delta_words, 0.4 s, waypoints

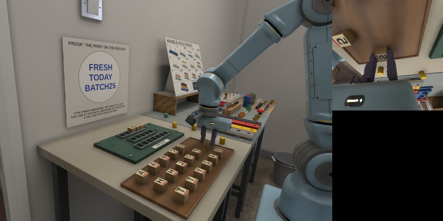R 152 261 646, 0 100 0, -85 0 53, 23. Camera 291, 2 25 97, 100 -8 0

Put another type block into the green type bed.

R left 1 up 10 near 1 tipaway 0 close 3
